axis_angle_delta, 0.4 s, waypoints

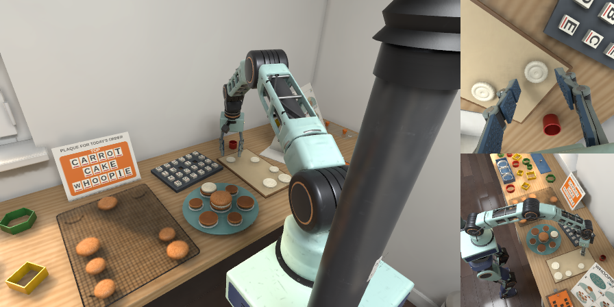R 658 -270 57, 11 -9 -99, 65 76 0, 61. Base. Camera -157 360 647, 69 -53 -50, -59 -80 3

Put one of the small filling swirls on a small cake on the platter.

position: 0.0 0.0 -0.3; rotation: -0.61 -0.68 0.40 0.4
base: 0.0 0.0 0.0
